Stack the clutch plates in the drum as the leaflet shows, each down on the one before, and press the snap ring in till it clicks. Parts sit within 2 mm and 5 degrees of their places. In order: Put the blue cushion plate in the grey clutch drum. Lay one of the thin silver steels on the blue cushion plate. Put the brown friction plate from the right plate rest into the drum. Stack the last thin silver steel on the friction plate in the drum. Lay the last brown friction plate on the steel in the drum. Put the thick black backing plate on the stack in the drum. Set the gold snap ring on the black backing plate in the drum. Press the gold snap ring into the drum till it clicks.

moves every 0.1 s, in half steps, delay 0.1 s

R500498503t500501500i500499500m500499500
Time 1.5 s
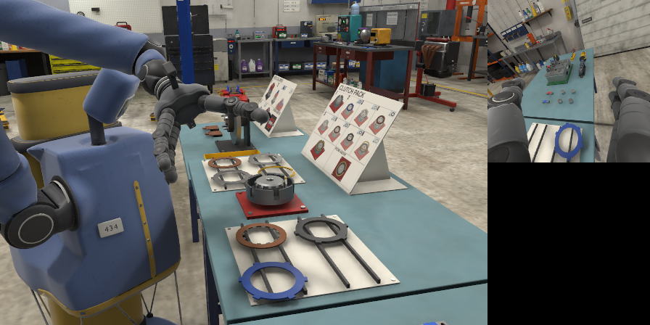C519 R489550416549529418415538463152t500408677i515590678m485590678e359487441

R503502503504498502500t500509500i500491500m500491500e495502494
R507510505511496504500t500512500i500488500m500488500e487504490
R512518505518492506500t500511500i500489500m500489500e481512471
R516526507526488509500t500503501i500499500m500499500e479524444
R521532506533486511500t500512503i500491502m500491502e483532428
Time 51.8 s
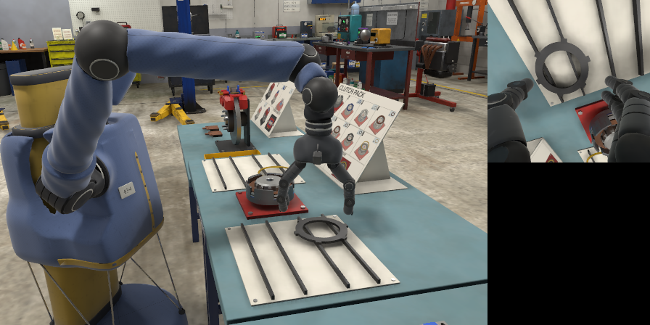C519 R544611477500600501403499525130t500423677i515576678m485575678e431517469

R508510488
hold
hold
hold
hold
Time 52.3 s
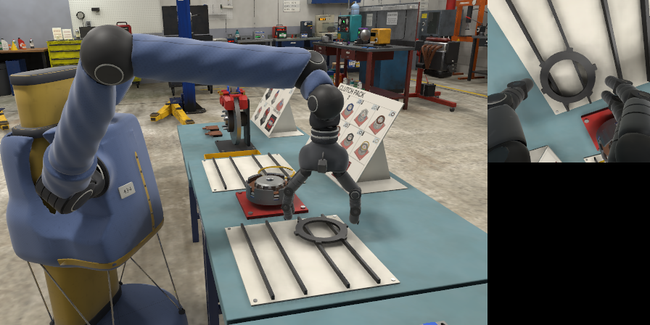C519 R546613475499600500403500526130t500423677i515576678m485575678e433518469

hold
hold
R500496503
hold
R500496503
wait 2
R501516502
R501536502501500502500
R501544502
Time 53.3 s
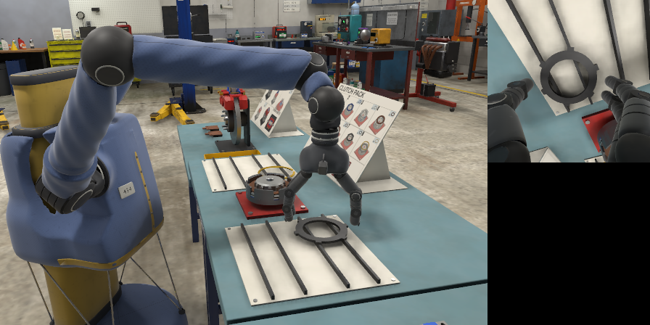C519 R546617475499600500403499526130t500423677i515576678m485575678e434520468

R500536503
R497518503
hold
Rt500504500i500496500m500495500
R500498503t500505500i500495500
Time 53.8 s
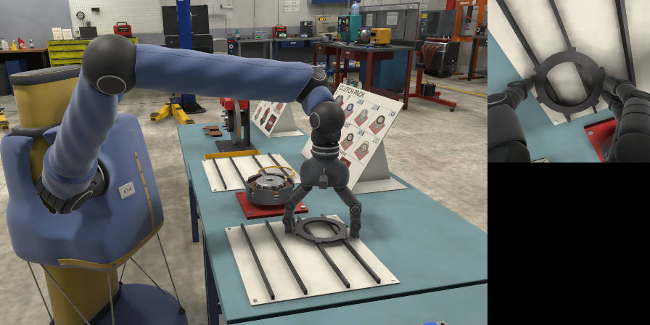C519 R546622475499600501403499526129t500424677i515575678m485574678e435523465

Ri500495500m500494500
Rt500503500i500495500m500494500
Ri500495500m500494500
Rt500503500i500495500m500499500
Rt500503500i500495500
Rt500500501i500499500m500498500
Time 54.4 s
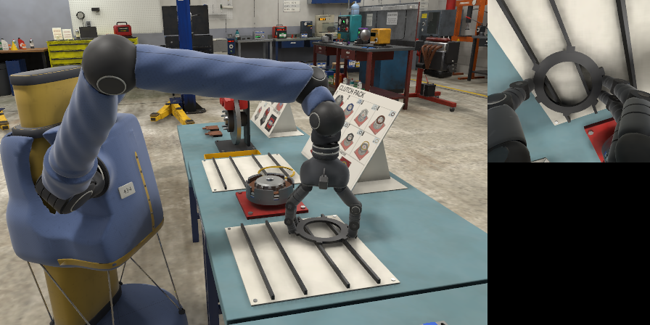C519 R546622475499600501403499526117t500428677i515567678m485567678e435523465

Rt500504501i500496501m500493501
Rt500510501i500492501m500490501
Rt500513501i500490501m500489501
hold
Rt500514501i500489501m500488501
hold
Rt500513501
R500494503
R500480503
R497462505500500503500
R487440519500494503500
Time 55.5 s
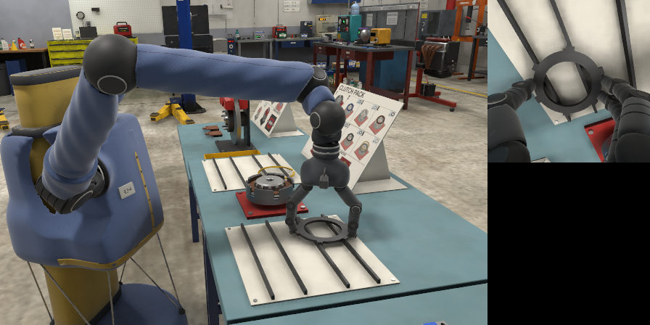C519 R546620475499600501403498526114t500429677i515566678m485565678e435521468

R479428537500484503500e485462541
R467426554500476500500e474456540
R459436569500472500500
R452454577500472500500
R450468584500474500500
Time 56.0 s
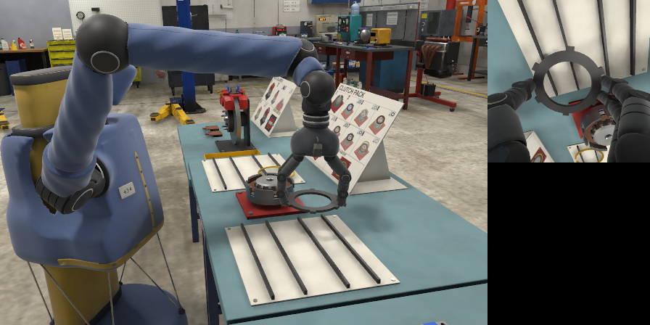C519 R539604488498600500400498508114t500429677i515566678m485565678e426510475

R449482585500478500500
R447490589500480500500
R447496589501480502500e476486499
R447498586501480502500e479488500
R452504577501482502500e485496494
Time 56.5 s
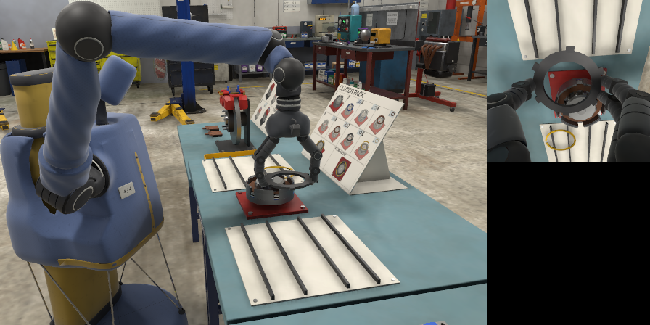C519 R525601510499600499401499488114t500429677i515566678m485565678e418505476

R461510565503486500500e492502491
R472516547503492500500
R483518530
R493512516
hold
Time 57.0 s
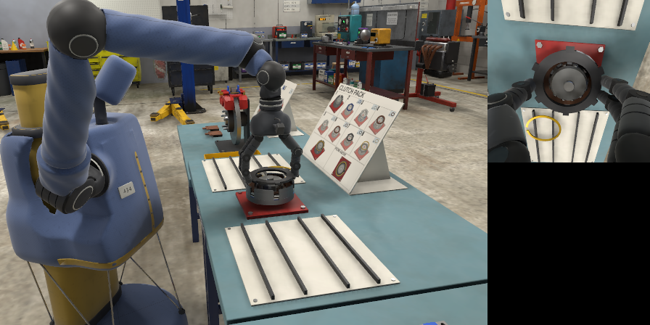C519 R518605523499600499402499479114t500429677i515566678m485565678e417506474

hold
hold
R498496501
hold
hold
hold
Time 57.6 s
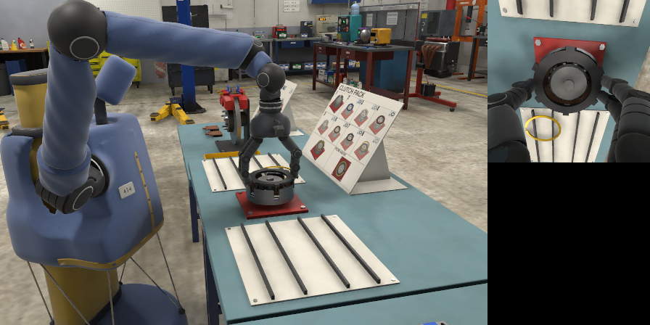C519 R518605523499600500402499479114t500429677i515566678m485565678e417506474

R497500503
R494504502t500510501i500492501m500492501
R494504502t500503500i500497500m500497500
Rt500499500i500501500m500501500
Rt500499500i500503500m500503500
Rt500498500i500504500m500504500
